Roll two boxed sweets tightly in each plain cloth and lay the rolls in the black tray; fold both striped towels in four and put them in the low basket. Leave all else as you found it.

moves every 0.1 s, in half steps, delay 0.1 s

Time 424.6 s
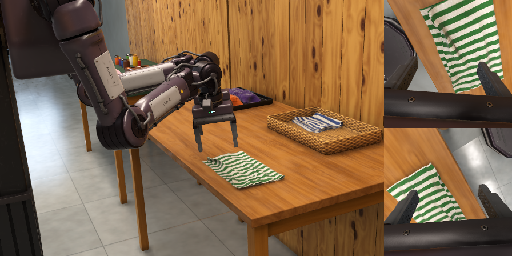C518 R511612566510600500401510504090e457570495 L512612603510600500599490497090e419570593

B506537458
B507542452
B508546447
B509551442
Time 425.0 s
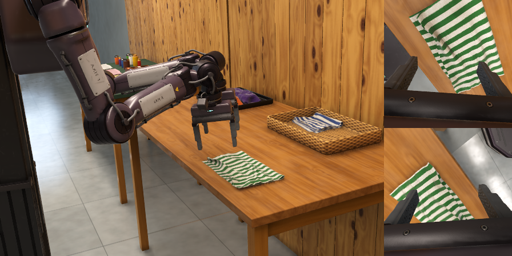C518 R511612568510599499402510515090e448570504 L516612605510600499598490485090e423570605

B510555438
B511558434
B512560431
B511563429
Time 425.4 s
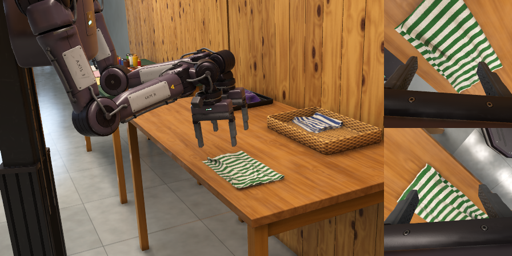C518 R511612571510599497407510536090e438570519 L524612606510599496593490464090e432570623

B512565427
B513565425
B513565426
B512564427
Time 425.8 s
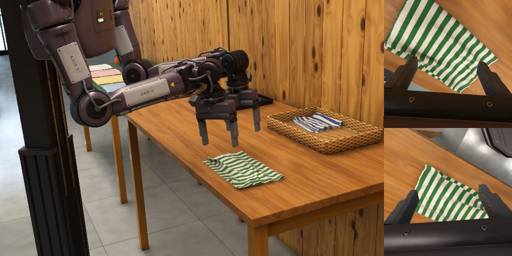C518 R513612573508600495418510556090e429570540 L534612604508600495583490444090e448569643

B512563428
B512561430
B511559433
B511556435
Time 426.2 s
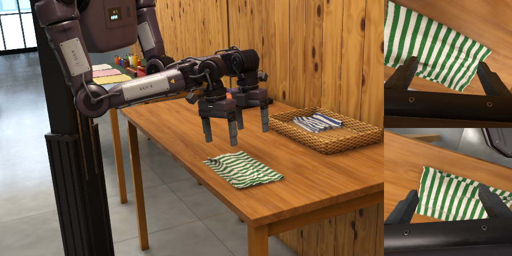C518 R514612576507599493432510573090e425570561 L541612602507600493568490428090e466569658

B510553439
B508548445
B507544451
B506539456
